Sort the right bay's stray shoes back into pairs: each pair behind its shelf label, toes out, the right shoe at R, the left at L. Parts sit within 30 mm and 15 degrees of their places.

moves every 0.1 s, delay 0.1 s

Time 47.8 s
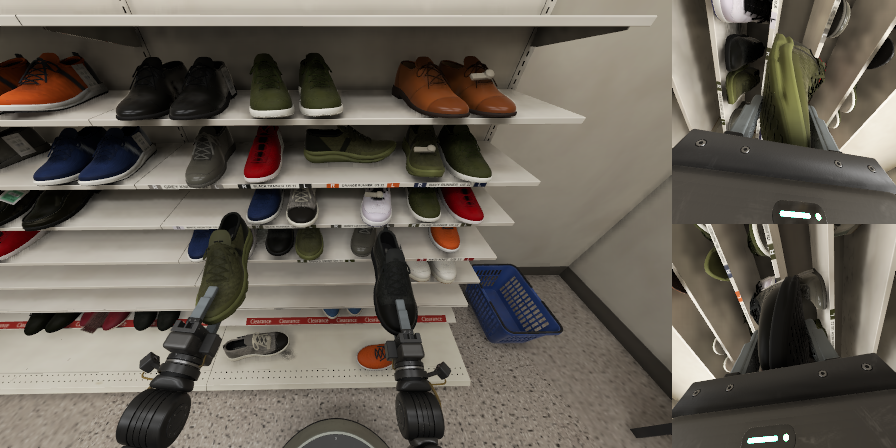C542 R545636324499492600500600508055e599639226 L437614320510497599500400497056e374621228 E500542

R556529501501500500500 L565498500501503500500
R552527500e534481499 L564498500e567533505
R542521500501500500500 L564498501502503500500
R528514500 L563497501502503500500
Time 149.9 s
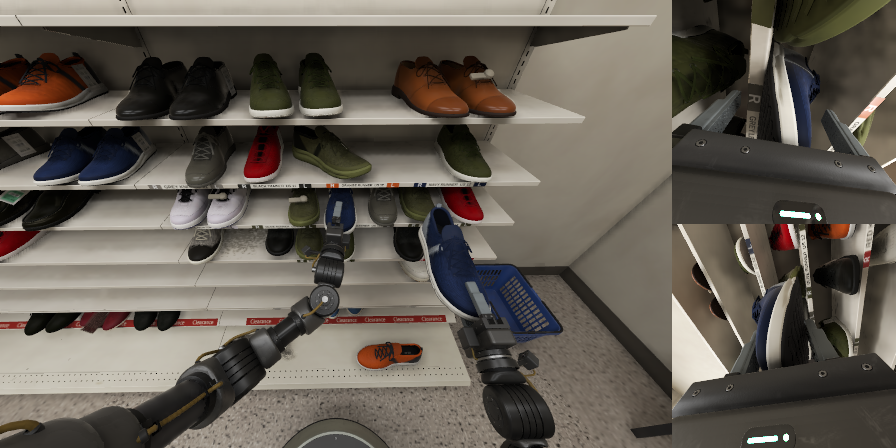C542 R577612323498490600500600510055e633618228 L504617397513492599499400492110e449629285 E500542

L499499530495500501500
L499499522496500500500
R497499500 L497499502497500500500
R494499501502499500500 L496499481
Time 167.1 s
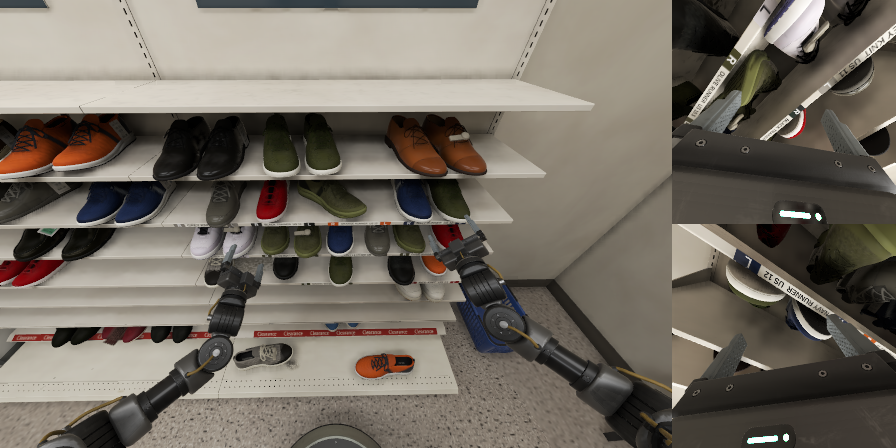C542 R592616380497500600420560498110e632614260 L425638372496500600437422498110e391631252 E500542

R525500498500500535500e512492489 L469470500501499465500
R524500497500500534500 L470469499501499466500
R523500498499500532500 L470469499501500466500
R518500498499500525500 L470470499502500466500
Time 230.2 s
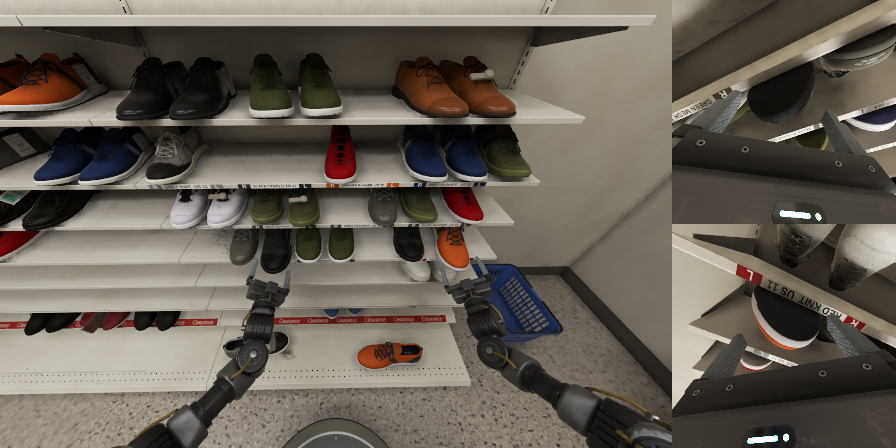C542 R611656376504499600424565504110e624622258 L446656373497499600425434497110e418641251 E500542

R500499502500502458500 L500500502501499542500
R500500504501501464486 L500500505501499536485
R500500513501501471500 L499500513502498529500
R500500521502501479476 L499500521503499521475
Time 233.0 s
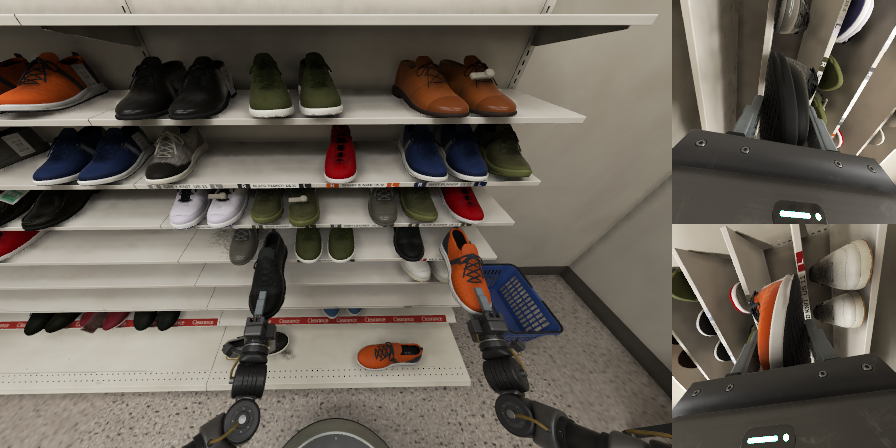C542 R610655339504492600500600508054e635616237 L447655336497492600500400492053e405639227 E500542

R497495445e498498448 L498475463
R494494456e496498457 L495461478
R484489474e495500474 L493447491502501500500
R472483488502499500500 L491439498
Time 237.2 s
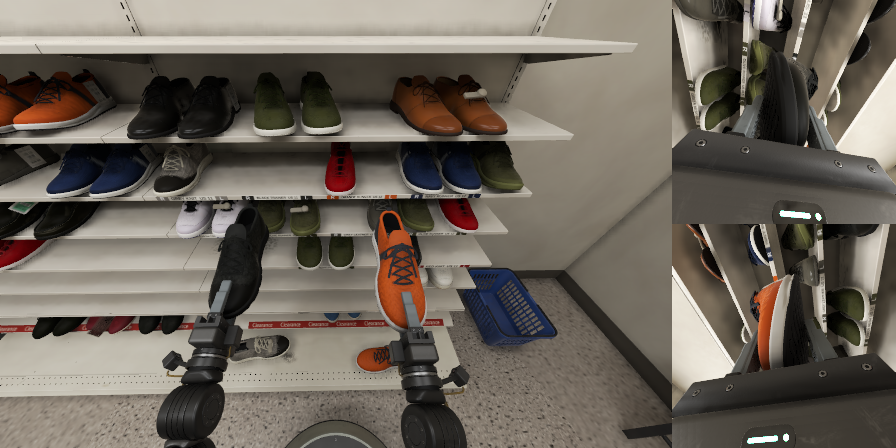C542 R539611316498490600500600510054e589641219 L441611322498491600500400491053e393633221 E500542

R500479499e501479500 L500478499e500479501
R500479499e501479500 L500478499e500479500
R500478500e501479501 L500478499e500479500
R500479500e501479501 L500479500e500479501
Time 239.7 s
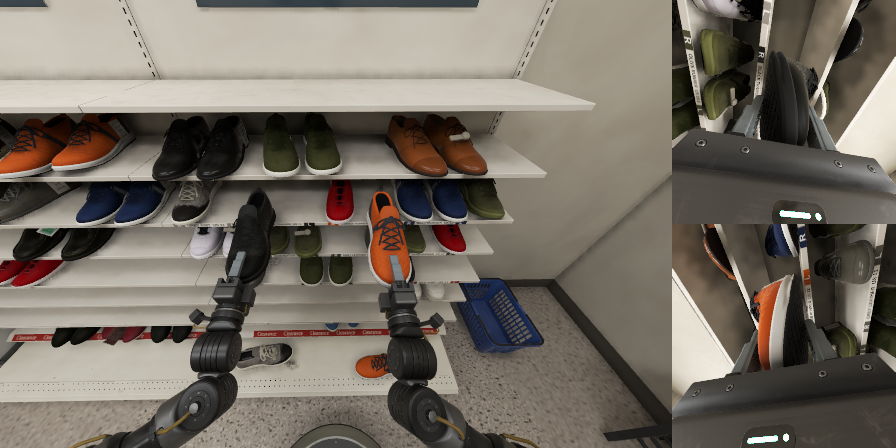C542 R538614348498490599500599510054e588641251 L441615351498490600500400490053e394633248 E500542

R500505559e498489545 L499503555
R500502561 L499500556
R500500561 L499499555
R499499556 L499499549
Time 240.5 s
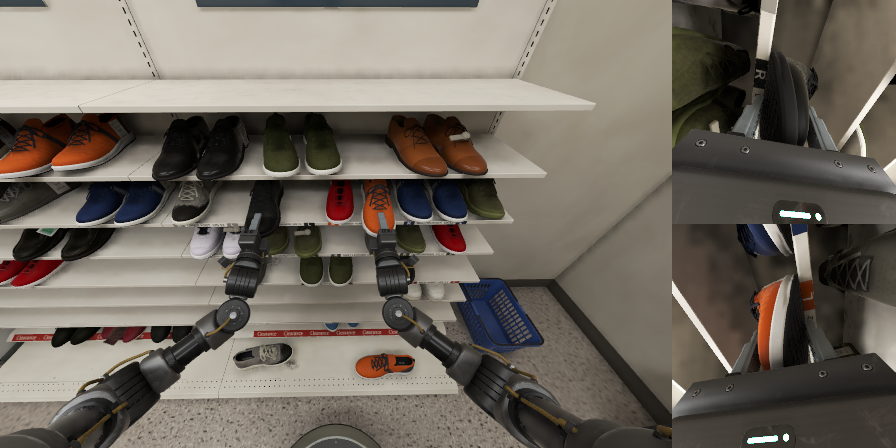C542 R537616390498490599500599510054e583632279 L440617389498490600500400490053e400628273 E500542

R500499503501500500540 L500499503501500500540
R500500499501500500540 L500499499501500500540
R500502500500500500535 L500501500500500500540
L500501501500500500528
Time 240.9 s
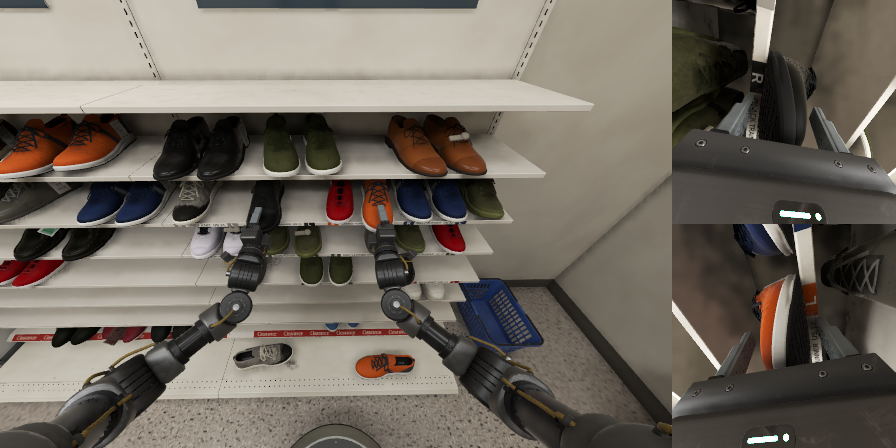C542 R537616394498490599499599510097e582631282 L440616392498490599500400490089e401627276 E500542

hold
hold
R500500501 L500499501499500500500
R500500510498500500500 L500500510498500500500
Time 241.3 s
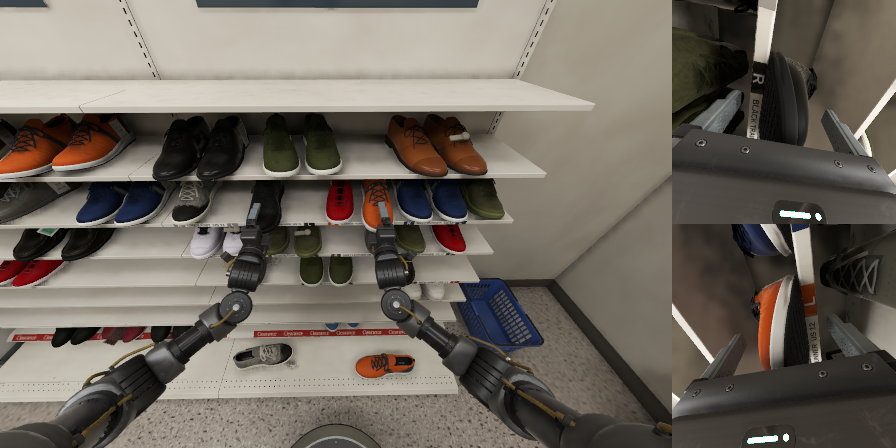C542 R537616394498490599499599510110e582631281 L440616392498490599500401490110e401627275 E500542

R500499521497500500500 L500499520497500500500
R499499530495500500500 L500499529495500500500
R499499533494500500500 L500499532494500500500
R500498530495500500500 L499498530495500500500
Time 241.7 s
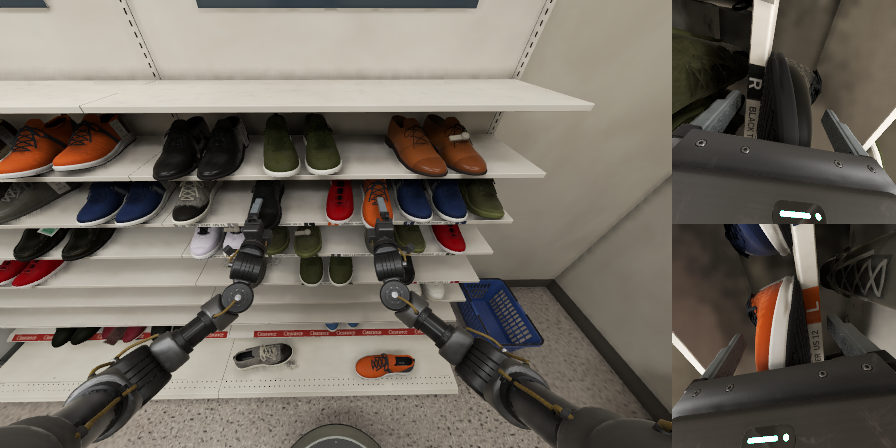C542 R537616402498494600500600506110e580628286 L440616399498494600500400494110e403625280 E500542

R500499521496500500500 L499499522496500500500
R500500500 L500499501
R501499479 L501499479499500500500e489503488
R501500457e517514476 L501500456
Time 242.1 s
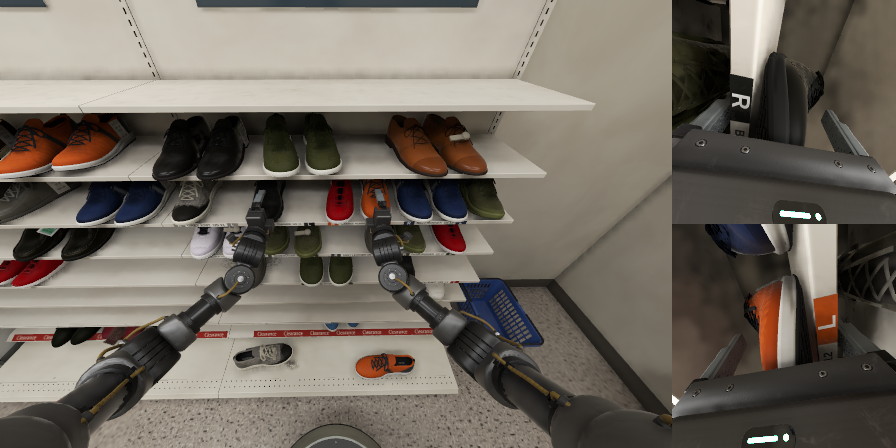C542 R536616409498499600499600501110e578625291 L440616407498499600500400499110e405622286 E500542

R500498443 L501498442
R501499437 L501500435
R501500436 L501500435
R502502436 L501500435
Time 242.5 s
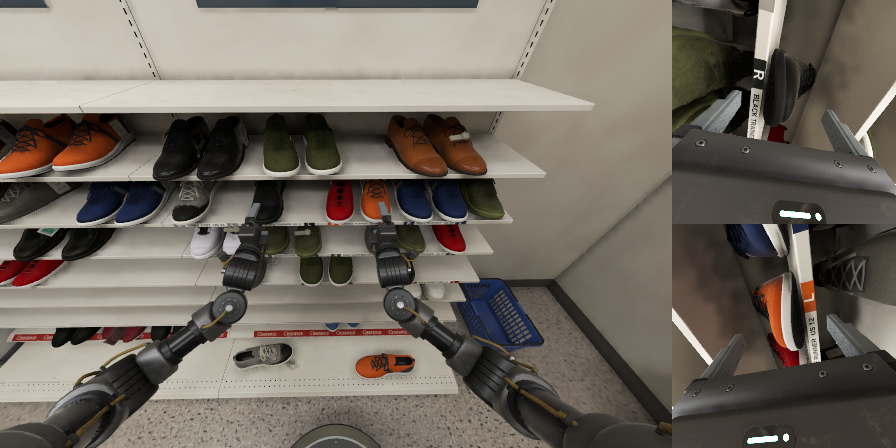C542 R537616389498500600500600500110e585631280 L440616387498500600500400500110e397627273 E500542

R506503439500500500500 L501500436500500500496
R516509445500499500500 L505503442500502502500
R526517452500498500495 L510507452500505505485e490503466
R536525459501497500500 L519514471500509510500e485496481
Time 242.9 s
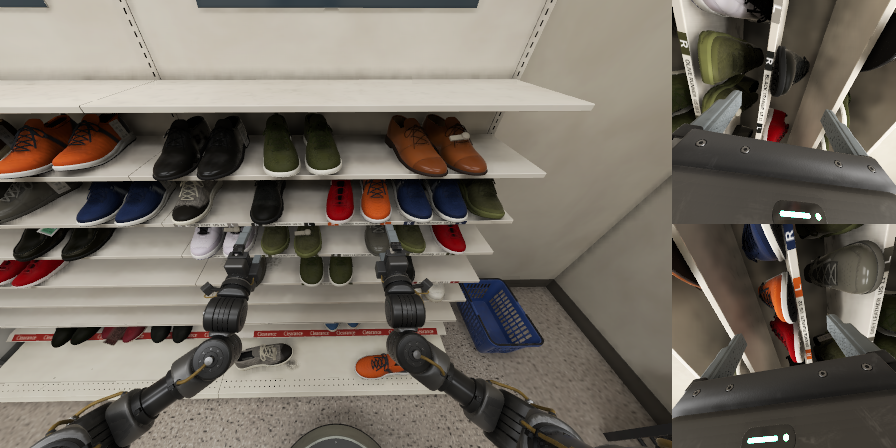C542 R540617364497500600500600500110e590638261 L441616361500501600501400501106e394632254 E500542

R541529462501496500494e560484461 L526521489500514514484
R543530464500496500500e560477464 L534528504499519519500
R543529465500496500497 L537534511497522522486
R543529464500496500500 L532541513495523524500
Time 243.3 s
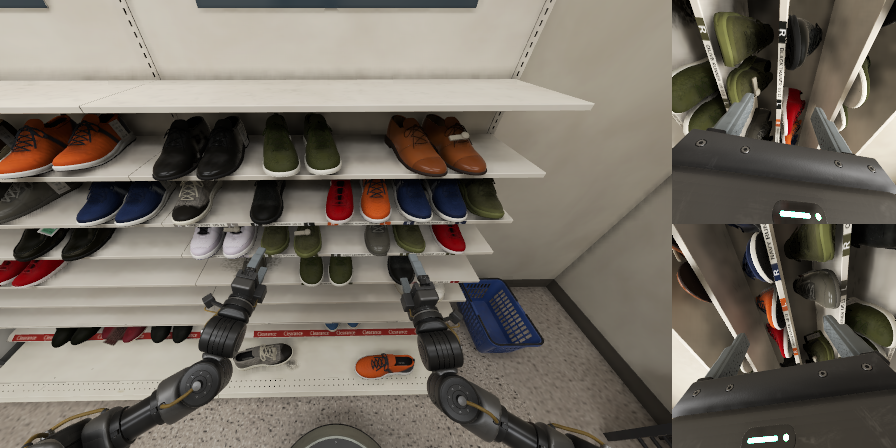C542 R555628348492500600500600500102e612632245 L451624354518503598519402500079e387628252 E500542

R542530463500496500500 L522546511493523525494
R542529464500496500500 L507551509491522526500
R539527466500496500496 L492556506488520526500
R531522474500497499500 L475561503486517527500
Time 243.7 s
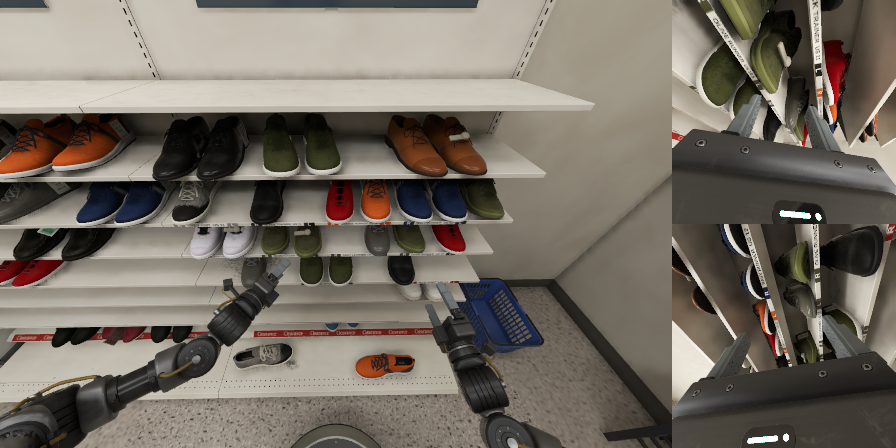C542 R575642331485500599499600500095e634617229 L460645359545526586555417496061e376616265 E500542

R521515482500498499500 L461563500484514527500
R510507491 L450558497483511525500
R503502497 L442551495482508524500
R500500500500500500500 L435541492482505522500
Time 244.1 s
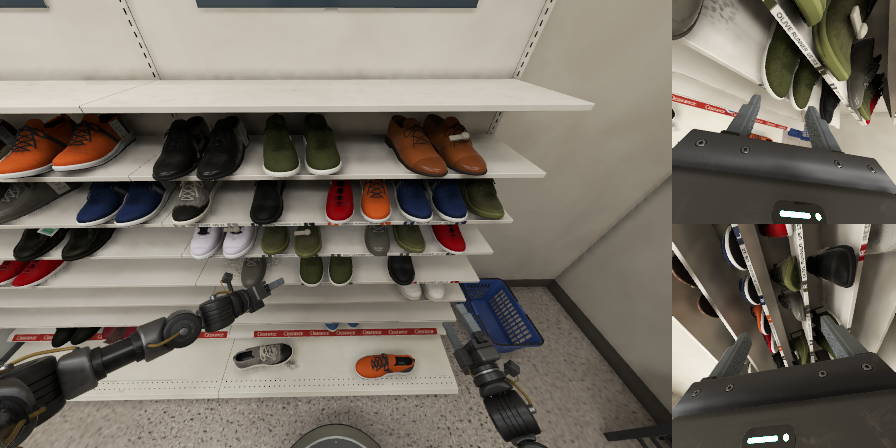C542 R583647324482500598500600500095e637613226 L444669359543559568581441499061e369605271 E500542

L431531489483502520500
L428522486484499518500
L426515485485497517500
L425512485485496516500e489477506
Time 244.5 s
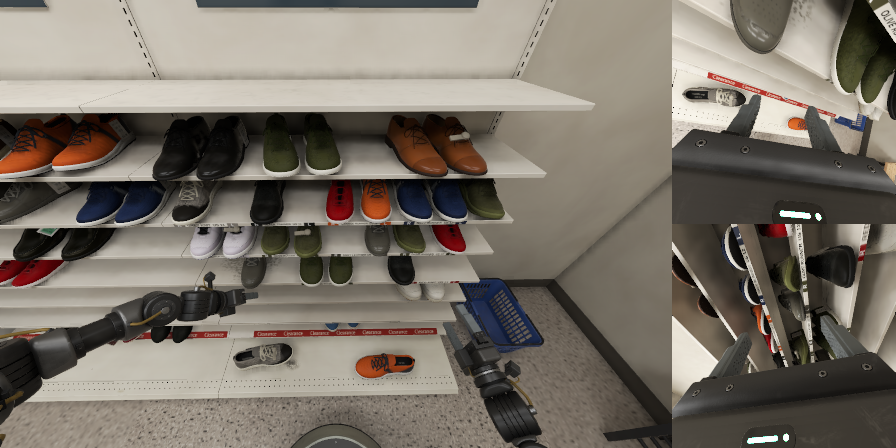C542 R583647324482500598500600500095e637613226 L419681354528580553593463507061e365598273 E500542

L426511485485495515500
L429510486486495514500
L434509486487496514500
L449507489490497511500
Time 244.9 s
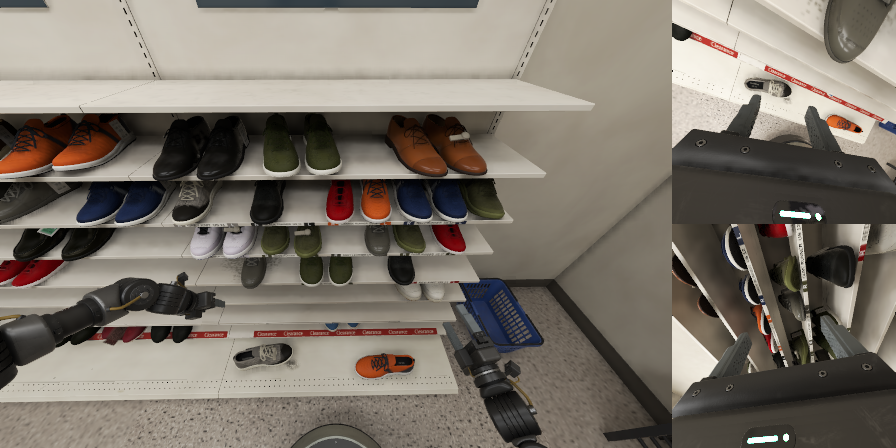C542 R583647324482500598500600500095e637613226 L389685348506593536597486519061e361590274 E500542

L466505492493498508500
L484503497496499504500
hold
hold
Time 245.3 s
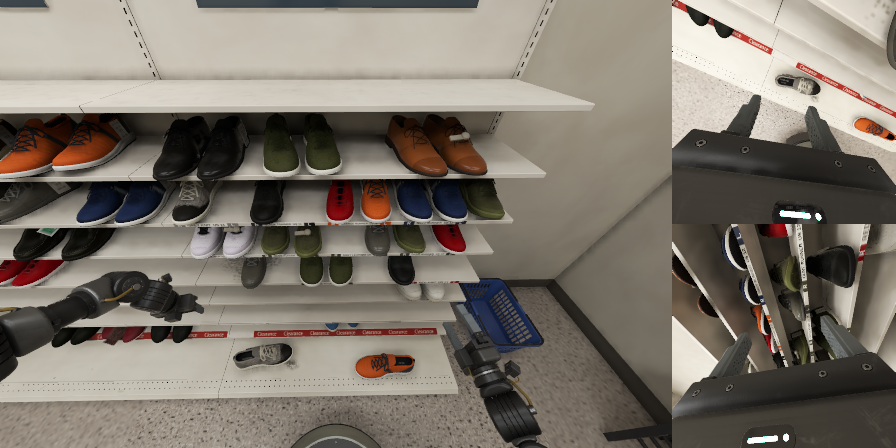C542 R583647324482500598500600500095e637613226 L373688345495597525597499522061e361588276 E500542

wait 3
L500500500
hold
L500501500
hold
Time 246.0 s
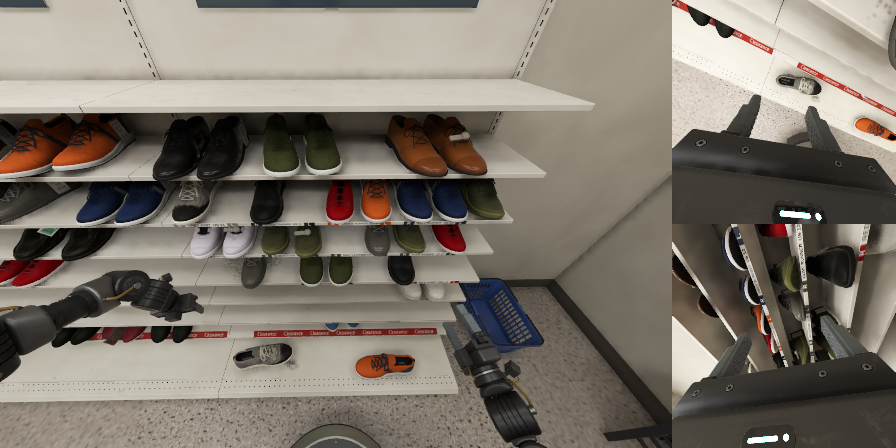C542 R583647324482500598500600500095e637613226 L373688345494597525597500522061e361588277 E500542

hold
hold
R501501500 L500500500
R500503500 L500502500
R500506500e501506502 L500506500e500506500
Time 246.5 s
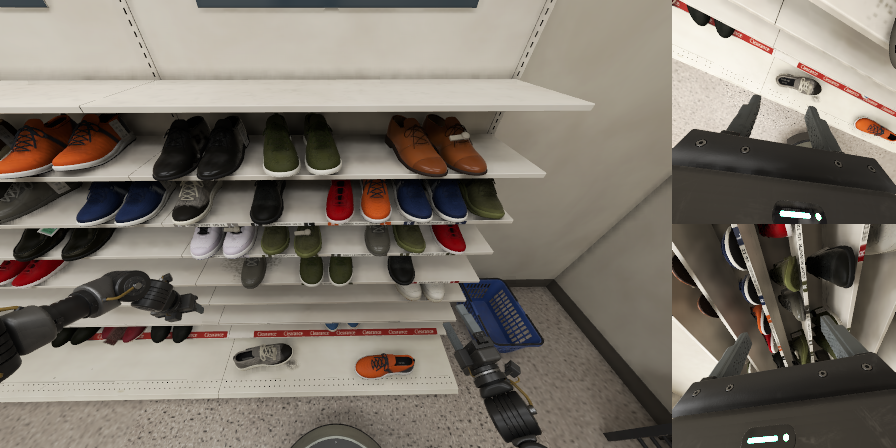C542 R583647324482500598500600500095e637613226 L373688345494597525597500522061e362588277 E500542

R500510500e501511503 L500510500e499510500
R500513501e501514502 L500513500e499514500
R500516501e500517500 L500516501e500516500
R500519500e500520500 L500520500e500520500
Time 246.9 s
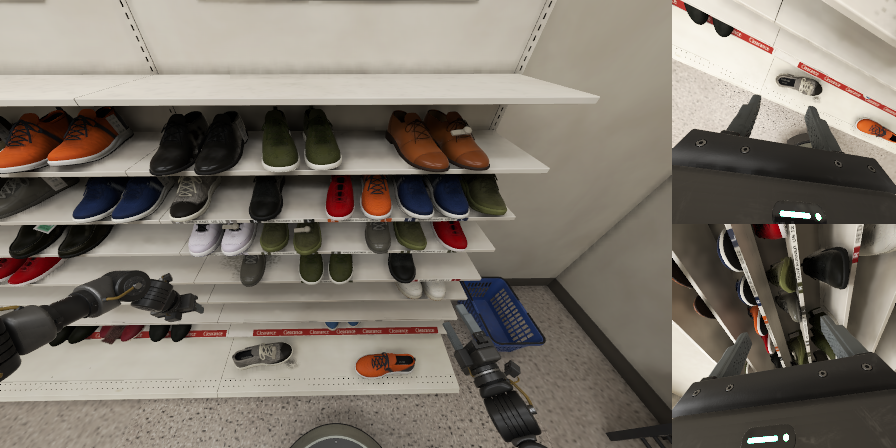C542 R583647325482500598500600500095e637612227 L373688345494597525597500522061e362587277 E500542

R500522499e500522500 L500522500e500522500
R500525500e499523500 L500525500e501524500
R500527500e497525500 L500527500e502525500
R500525500e498524500 L500525500e501524500
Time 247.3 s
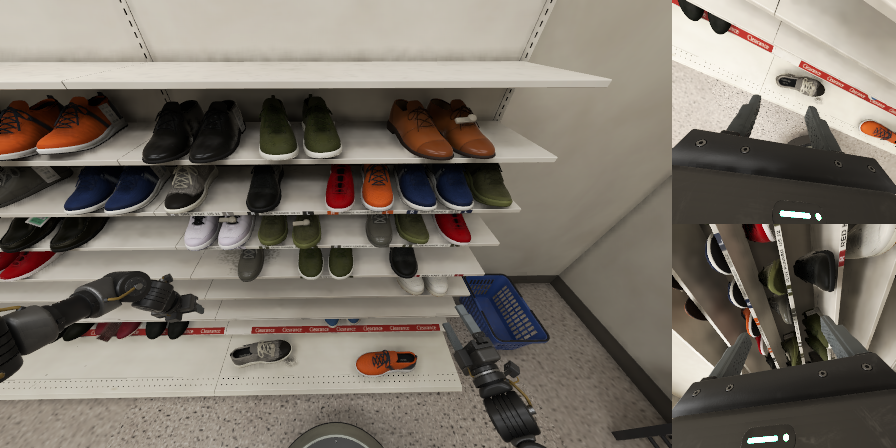C542 R583648325482500598500600500095e637612227 L373689345494597525597500522061e362587277 E500542

R500522500e500522500 L500522500e500521500
R500523500e500522500 L500522500e500522500
R500522500e500522500 L500522500e500522500
R500522500e500522500 L500522500e500522500
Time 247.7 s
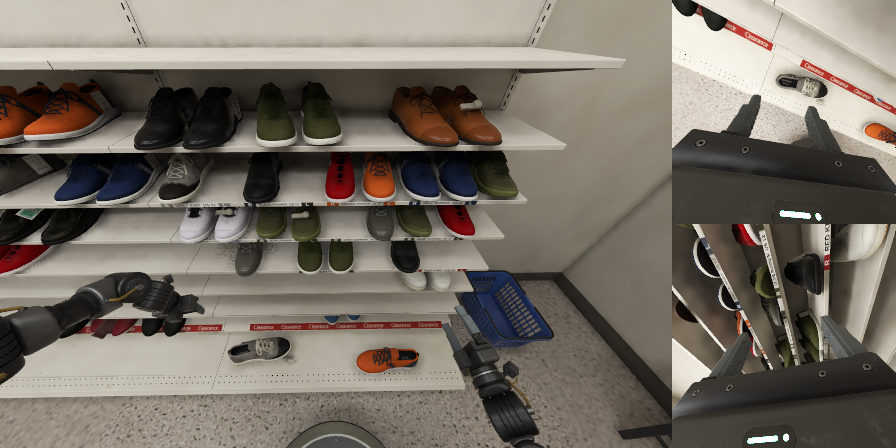C542 R583649325482500598500600500095e636614227 L373690345494597525597500522061e362589277 E500542

R500520500e500521500 L500520500e499521500
R500521500e500521500 L500521500e500521499
R500521499e500521500 L500521500e500521500
R500520499e500521500 L500521500e499521500
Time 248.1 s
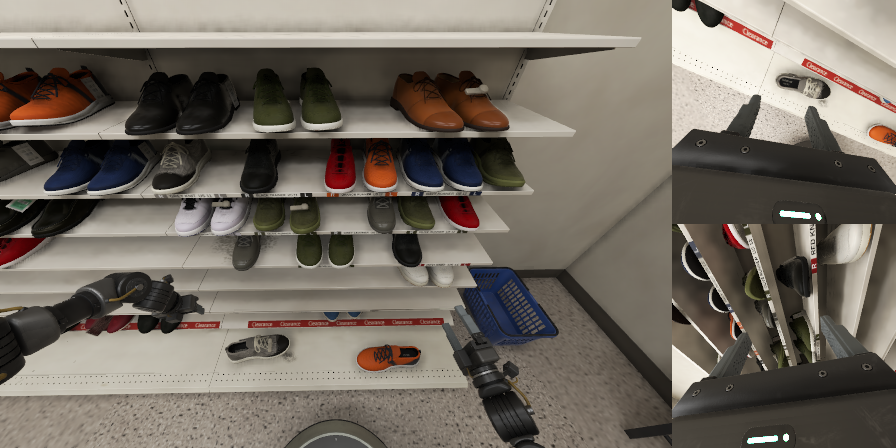C542 R583649325482500598500600500095e636613227 L373690345494597525597500522061e362588277 E500542

R500521500e500522500 L500521500e499521500
R500522500e500522500 L500522500e499522499
R500523500e499523500 L500523500e500523500
R500522500e500522500 L500522500e500522499
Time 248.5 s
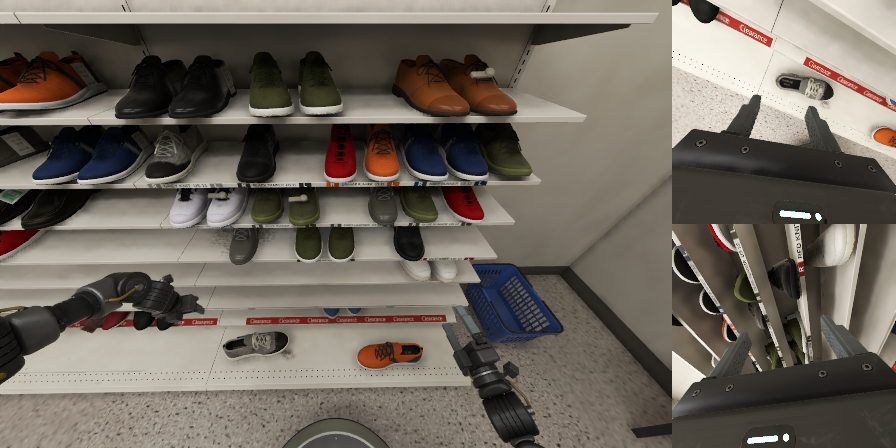C542 R583649324482500598500600500095e637613227 L373690345494597525597500522061e362588277 E500542

R500521500e500522500 L500521500e500522499
R500522500e500522500 L500522500e500522500
R500522500e500522500 L500522500e500522500
R500522500e500522500 L500521500e500521500
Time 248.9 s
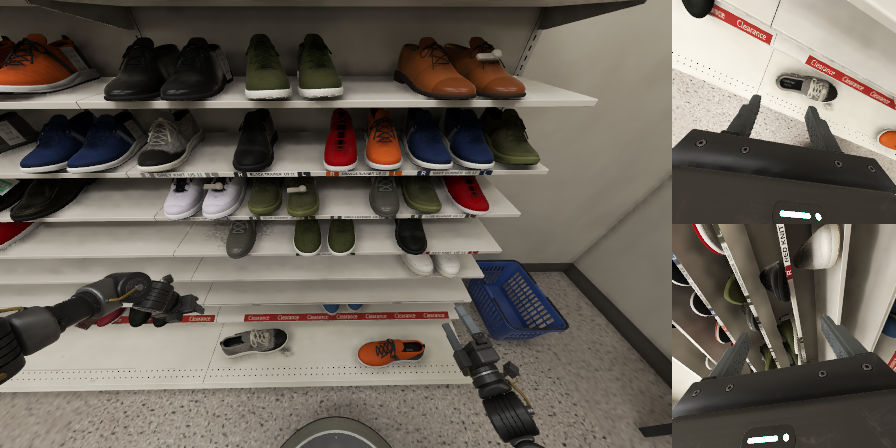C542 R583649324482500598500600500095e636613227 L373690345494597525597500522061e362588277 E500542

R500520500e500521500 L500520500e499520499
R500522500e500522500 L500522500e500522500
R500522500e500522500 L500522500e500522500
R500522500e500522500 L500522500e500522500
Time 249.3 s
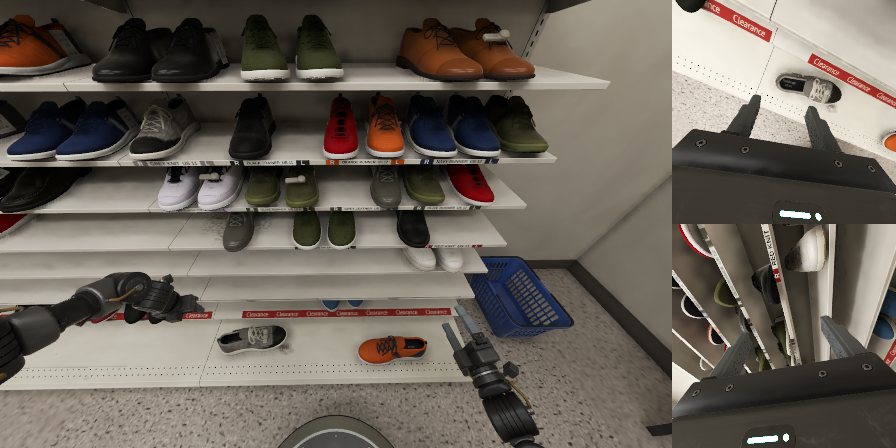C542 R583649324482500598500600500095e636614227 L373690345494597525597500522061e362589277 E500542

R500521500e500521500 L500521500e500521500
R501521500e500521500 L500521500e500521500
R500522500e500522500 L501522500e500522500
R500522500e500522500 L500522500e500522499
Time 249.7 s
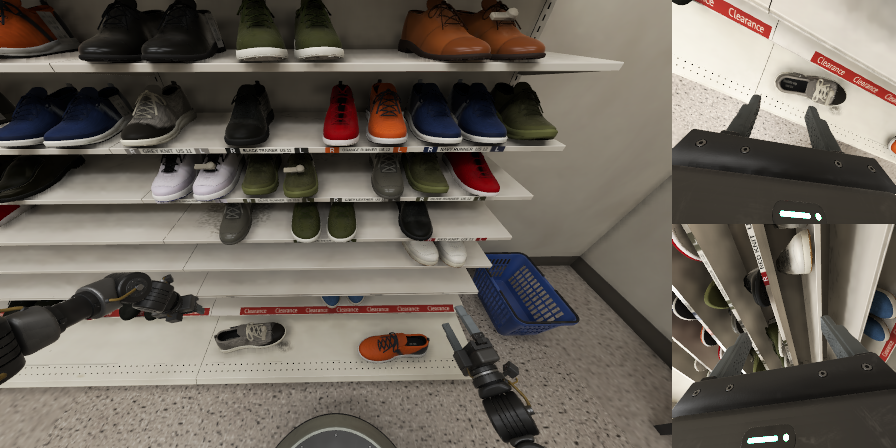C542 R583649325482500598500600500095e636613227 L373690345494597525597500522061e362588277 E500542

R500522500e500522500 L500522500e500522499
R500521500e500521500 L500521500e499521500
R500521500e500522500 L500521500e499521500
R500521500e500522500 L500521500e499521499
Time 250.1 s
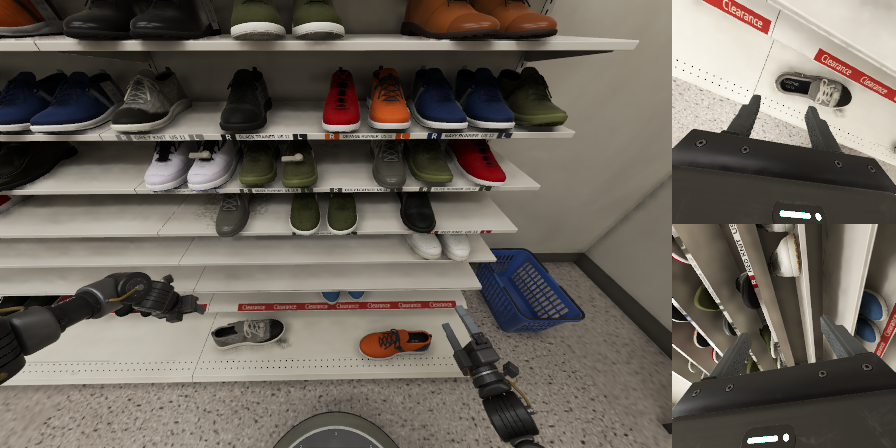C542 R583649325482500598500600500095e636613227 L373690345494597525597500522061e362588277 E500542

R500521500e500522500 L500521500e500522499
R500522500e500522500 L500522500e500522500
R500523500e500522501 L500523500e500522500
R500522500e500522501 L500522500e500522500
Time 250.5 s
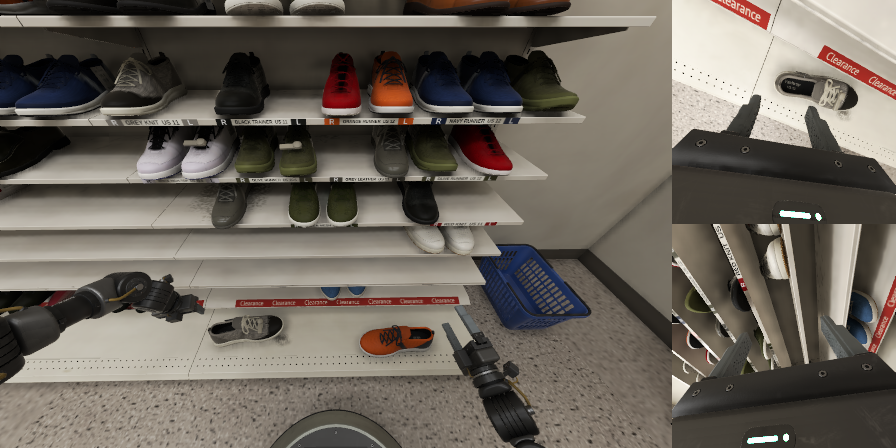C542 R583649325482500598500600500095e637613227 L373690345494597525597500522061e362588277 E500542

R500521500e500522500 L500521500e500522499
R500520500e501521500 L500520500e499521499
R500517500e502520500 L500517500e498519499
R500514500e502517500 L500514500e498516499
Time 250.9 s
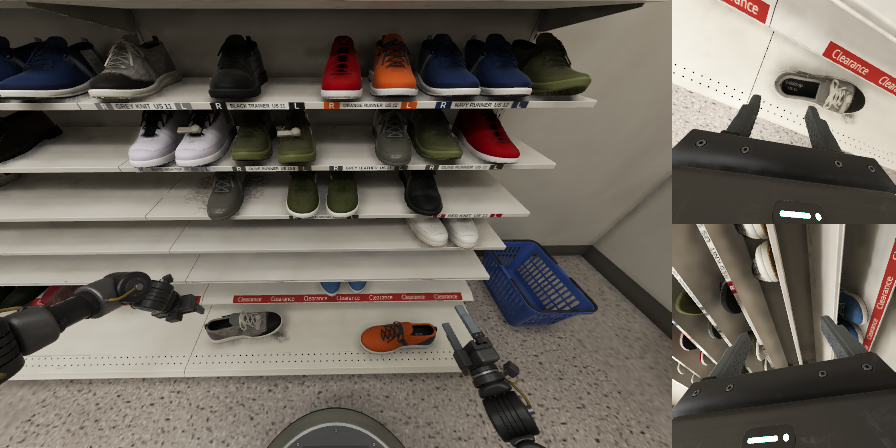C542 R583648325482500598500600500095e637613227 L373689345494597525597500522061e362588277 E500542

R500510499e501512500 L500510500e499511499
R501507500e500507500 L500506500e500506500
R500504500e500503500 L500504500
R500502500
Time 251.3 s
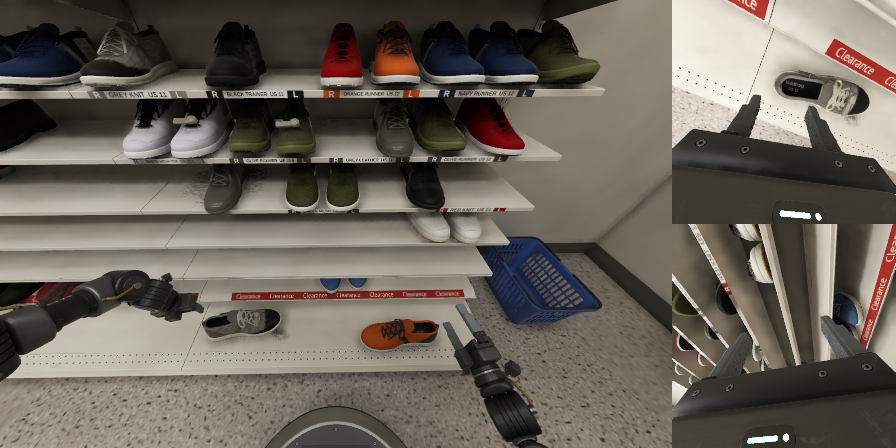C542 R583647325482500598500600500095e637613227 L373688345494597525597500522061e361588277 E500542

hold
hold
R500502500 L500501500
R500508500e500508500 L500507500e500507499
R500516500e500517500 L500516500e499516499
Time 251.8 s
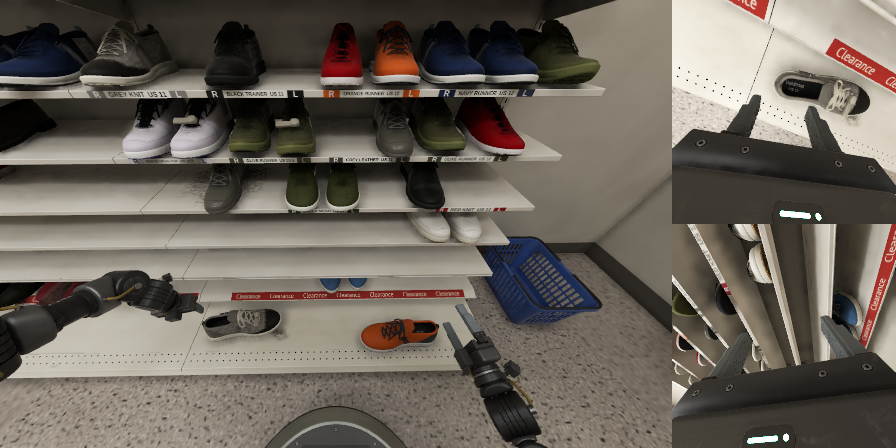C542 R583647324482500598500600500095e637613227 L373688345494597525597500522061e362588277 E500542

R500523500e500523500 L500524499e500523499
R500526500e499524500 L500526500e501524500
R500525500e498523500 L500525500e501523500
R500520500e500521500 L500520500e500521500
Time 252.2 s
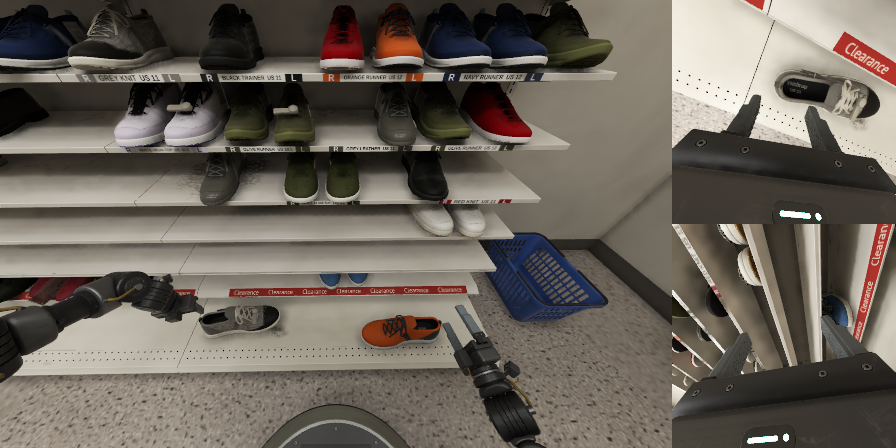C542 R583648324482500598500600500095e637614227 L373689345494597525597500522061e362589277 E500542

R500511500e502514500 L500511500e498514499
hold
hold
hold
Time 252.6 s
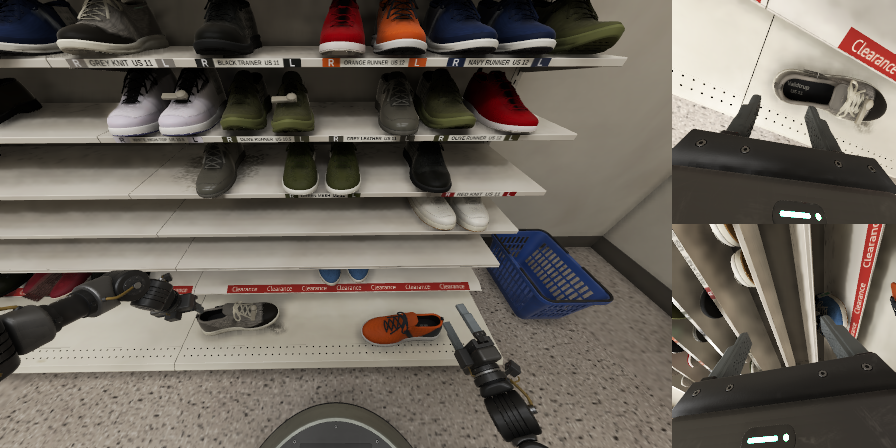C542 R583647324482500598500600500095e637613227 L373688345494597525597500522061e361588277 E500542

hold
L500501500
L500503500
L500514502
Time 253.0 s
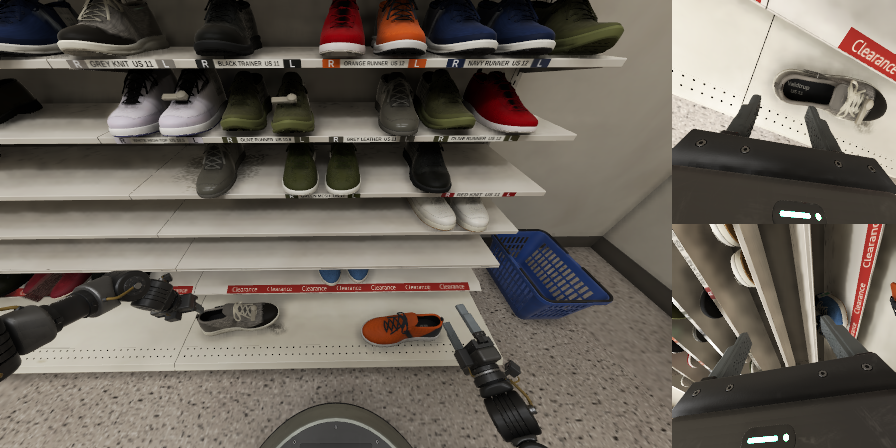C542 R583647324482500598500600500095e637613227 L373688345494597525597500522061e362588277 E500542

L500526505
L499534507
L498537508
L498537509
